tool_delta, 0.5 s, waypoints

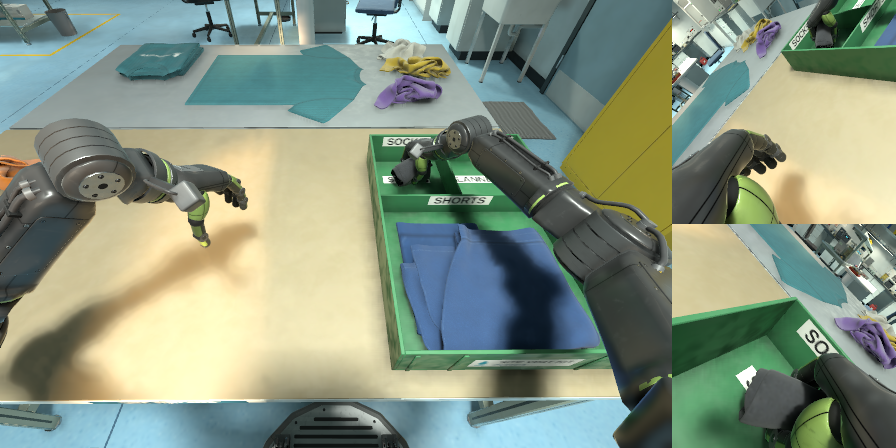R 203 500 589, -2 100 5, -37 -6 93, 18, tips 15 29 124, 21 62 125, 4 62 125, -13 57 122, -27 58 109. L -197 376 322, 0 100 -1, -41 -1 -91, 80, tips 15 1 124, 20 -94 125, 4 -94 125, -13 -95 122, -27 -95 107. Base. Head 0 50. Camera 1334, 0 77 64, 100 0 0

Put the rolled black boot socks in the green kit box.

R500485507504500500497t500502500i500499500m500500500r500499500l500501500 L500500500500499501499t500499500i501500500m500500500r500500500l500499500 B500500500
